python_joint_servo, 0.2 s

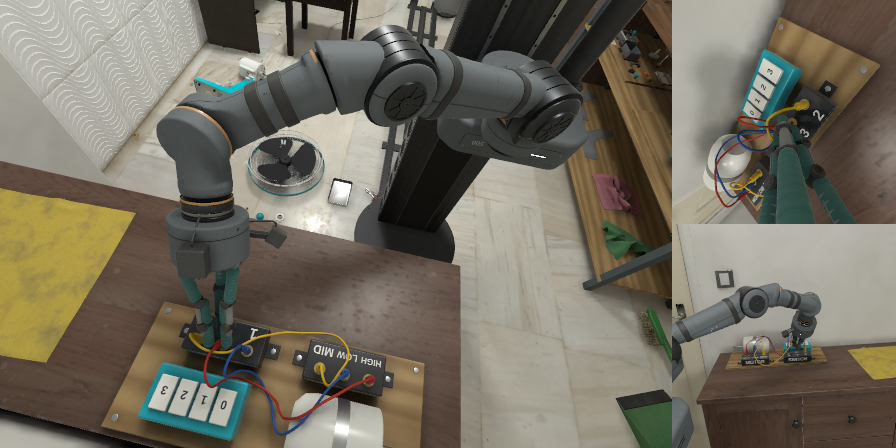R joints 2 59 66 43 19 75 -79, 638 -417 84, 59 12 -80, -23 -93 -30, 14. Torso joints 705. Camera 709 -266 594, -52 -3 -85, -20 98 9
arm.servo_j([0.041, 1.024, 1.160, 0.751, 0.323, 1.314, -1.377])
arm.gripper.move(0.014)
torso.move(0.705)

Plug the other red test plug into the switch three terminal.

arm.servo_j([0.064, 1.005, 1.159, 0.742, 0.315, 1.328, -1.380])
arm.gripper.move(0.000)
